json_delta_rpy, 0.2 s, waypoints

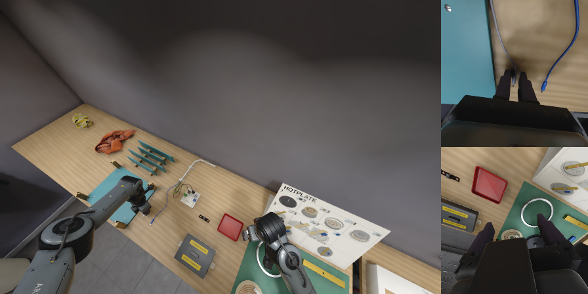R 274 -167 212, 0 0 -100, 0 -100 0, 94. L 491 390 13, -15 12 -98, -67 -75 1, 20. Base. Camera 232 -10 918, 58 -8 -81, -14 -99 0

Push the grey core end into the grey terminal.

{"left": {"position": {"x": 0.0, "y": 0.0, "z": -1.0}, "rotation": {"roll": 0.0, "pitch": -0.1, "yaw": 0.1}, "grip": 0.00}}
